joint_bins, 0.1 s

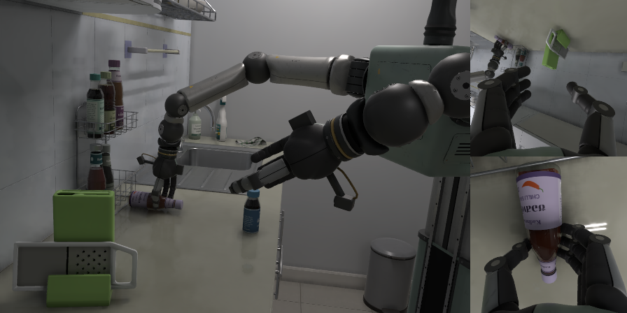R joints 96 50 -126 69 -56 10 -133, 608 -483 29, 11 -4 -99, -42 -91 -1, 42, tips 0 -35 145, 23 27 147, 0 24 147, -23 17 146. L joints 97 88 -91 123 -36 16 3, 545 254 319, 53 -67 -52, 72 68 -14, 60, tips 0 40 145, 23 -37 146, 0 -38 147, -23 -38 146. Torso joints 820. Base. Camera 755 886 502, -26 -94 -22, -96 26 6

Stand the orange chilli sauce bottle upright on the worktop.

128 128 128 129 128 128 128 55 128 128 128 128 128 128 128 128 128 128 128 128 128 128 128 128 128 128 128 121 128 128 128 128 128 128 128 128 128 128 128 128 128 128 128 128
